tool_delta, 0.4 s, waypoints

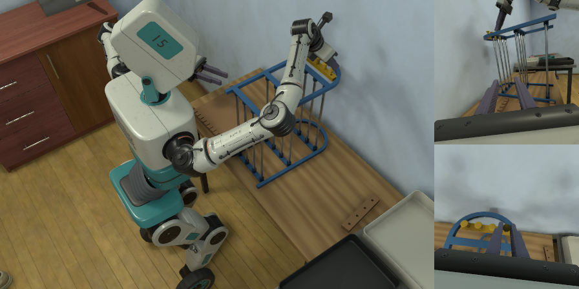R 327 1029 1167, 49 82 30, 52 0 -86, 18. L -75 1266 1384, 85 0 -53, -53 0 -85, 40. Base. Camera 2189, -6 78 63, 100 8 0

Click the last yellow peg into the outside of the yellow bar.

R498500501500500500482 L500500500 B500500500
